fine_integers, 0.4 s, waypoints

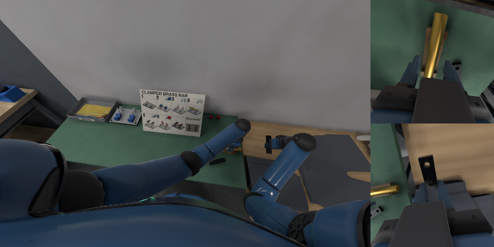R 481 -427 963, 36 0 -93, 1 -100 0, 23. L 480 -213 900, 0 0 -100, -100 -2 0, 51. Base. Head 9 54. Camera 102 10 1621, 57 9 -81, 15 -99 0
48088,-42688,96335,-30839,-78,-5802,2339,47975,-21328,90021,-22400,22023,41,5098,0,0,0,1497,9500

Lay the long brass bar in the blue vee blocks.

48081,-42681,96408,-30836,-85,-5825,0,47958,-21279,86924,-22403,22020,26,5098,1,4,1,1499,9500
